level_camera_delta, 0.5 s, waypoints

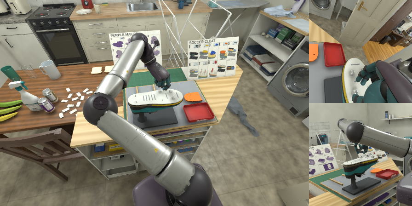R 37 497 550, 0 100 2, 83 1 -55, 27, tips 15 26 124, 23 68 125, 6 68 125, -10 40 66, -21 39 59. Base. Camera 754, 0 76 65, 100 0 0

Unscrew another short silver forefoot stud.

R495526493498534500501t500500500i500500500m501500500r500501499l500501499 B500501500
